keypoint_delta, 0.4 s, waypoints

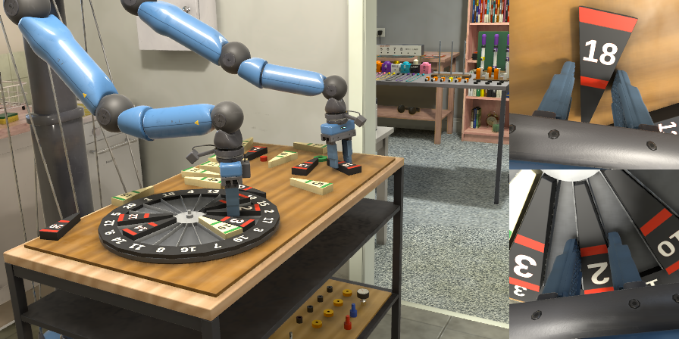R -77 523 1418, 0 100 0, -8 0 100, 32. L 234 537 1818, 8 100 -2, -84 5 -53, 42. Base. Camera 569, -1 29 96, 100 5 0

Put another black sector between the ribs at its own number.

R500500500501499485499499515 L500499500513500508488501492 B500500500
